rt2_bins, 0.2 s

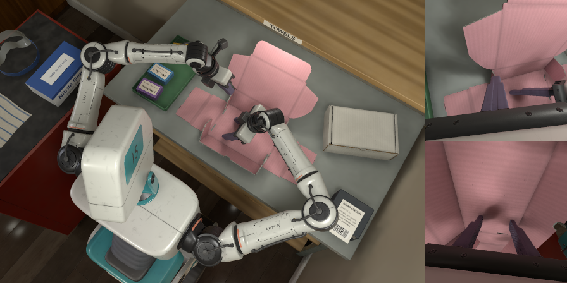R 441 -80 19, 1 48 -88, -100 2 0, 66. L 535 -10 87, 27 -32 -91, -8 -95 31, 0. Base. Camera -35 -298 1204, 31 20 -93, 53 -85 0

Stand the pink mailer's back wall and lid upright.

0 128 128 128 128 128 128 123 115 127 124 128 125 128 255 128 128 128
